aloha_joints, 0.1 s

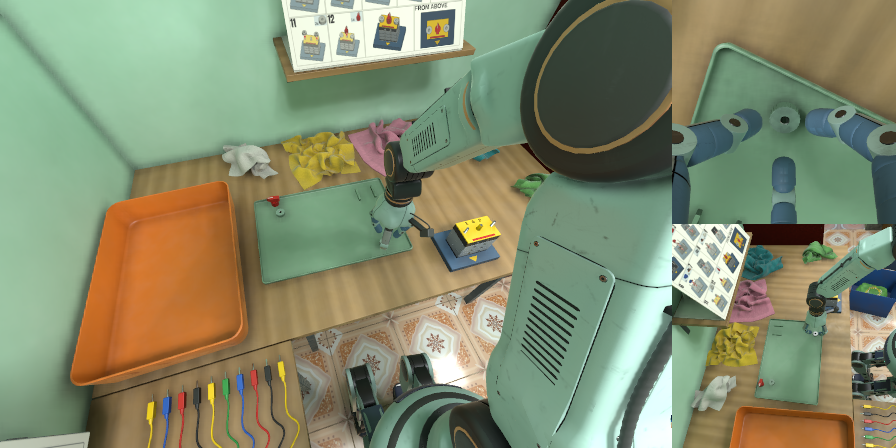R joints 0 14 120 0 35 -90, 380 4 51, -1 0 -100, -1 100 0, 35, tips 0 -26 147, 22 13 147, -22 13 146. Torso joints 196. Base. Camera 47 197 633, 55 -10 -83, -18 -98 0
[-0.007, 0.250, 2.101, 0.002, 0.618, -1.573, 0.25, 0.000, -0.026, 0.147, 0.022, 0.013, 0.147, -0.022, 0.013, 0.146, 0.196, 0.000, 0.000, 0.000]

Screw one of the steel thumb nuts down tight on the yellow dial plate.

[-0.003, 0.248, 2.103, 0.011, 0.614, -1.582, 0.25, 0.000, -0.026, 0.147, 0.023, 0.013, 0.147, -0.023, 0.013, 0.147, 0.196, 0.000, 0.000, 0.000]
